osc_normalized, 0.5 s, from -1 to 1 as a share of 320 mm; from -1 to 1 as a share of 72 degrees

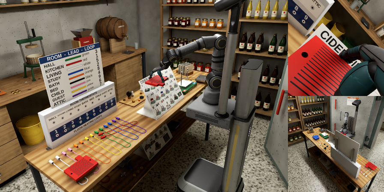R 387 233 264, 1 3 -100, 100 -2 1, 81, tips 12 -18 100, 18 93 103, 3 91 104. Base. Camera -399 1381 823, 56 -71 -44, -80 -60 -4

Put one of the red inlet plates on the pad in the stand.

[0.000, 0.000, 0.000, 0.000, 0.000, 0.000, -1.00, 0.000, 0.000, 0.000, 0.000, 0.000, 0.000, 0.000, 0.000, 0.000, 0.000, -0.497, -0.001]
